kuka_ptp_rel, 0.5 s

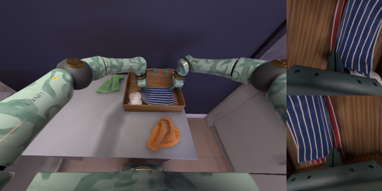R joints 94 29 -112 69 -99 67 -71, 601 -189 843, 10 16 -98, 100 0 10, 2. L joints 93 -2 -116 47 127 -65 -28, 604 -14 841, 10 -20 -98, -100 1 -10, 2. Torso joints 309. Base. Head 0 52. Camera 153 0 1338, 62 0 -79, 0 -100 0

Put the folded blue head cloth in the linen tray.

R: PTP_REL {A1 2.35, A2 2.15, A3 -0.07, A4 2.37, A5 0.16, A6 1.76, A7 -0.74}
R: GRIP(0.3)
L: PTP_REL {A1 1.87, A2 0.04, A3 1.09, A4 1.69, A5 0.39, A6 -0.94, A7 1.66}
L: GRIP(1.3)
